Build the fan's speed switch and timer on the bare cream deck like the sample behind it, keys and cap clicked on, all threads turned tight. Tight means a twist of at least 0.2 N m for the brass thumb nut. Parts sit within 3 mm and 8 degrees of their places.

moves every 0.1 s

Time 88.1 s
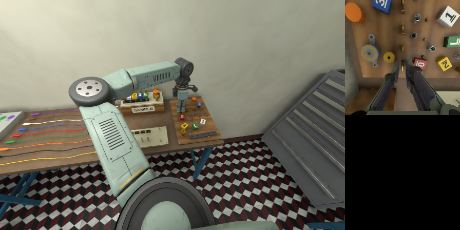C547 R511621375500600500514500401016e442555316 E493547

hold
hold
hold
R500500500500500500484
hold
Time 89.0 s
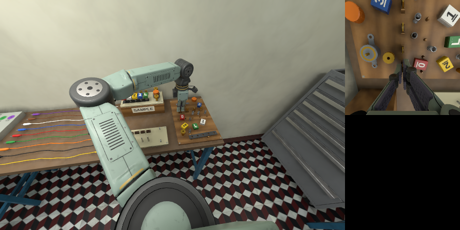C547 R511622375500600500514500401001e442556316 E493547

hold
hold
hold
hold
R500494500
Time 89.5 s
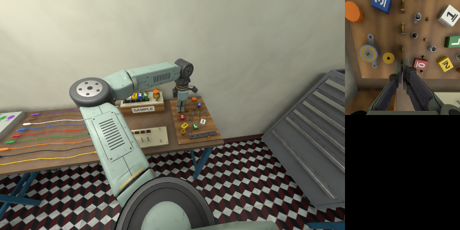C547 R511622375500600500514500401001e442556316 E493547

R500487500
R500477500
R498470499
R493470494
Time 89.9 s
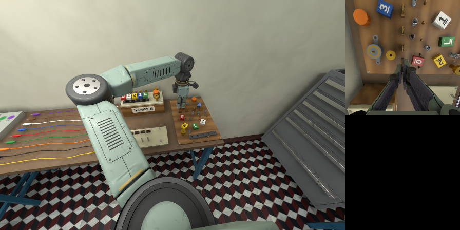C547 R510614375500600500514500401001e443552314 E493547

R487475489
R477487481
R467495474
R457499468
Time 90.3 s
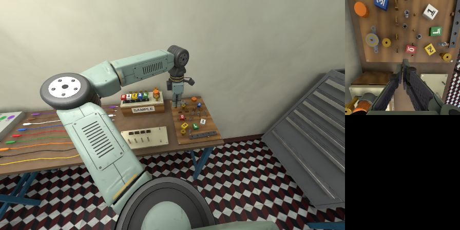C547 R502607368500600501514501401001e435548306 E493547

R450500465
R446501464
R444501465
R442500466
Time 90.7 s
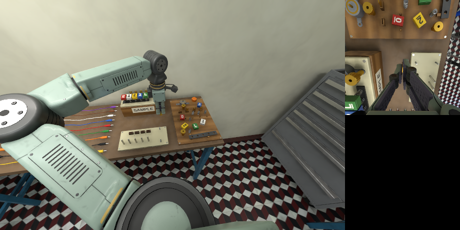C547 R481607354501600501514501401001e420549285 E493547

R440500466
R441500468499500501500
R443501470
R451503476
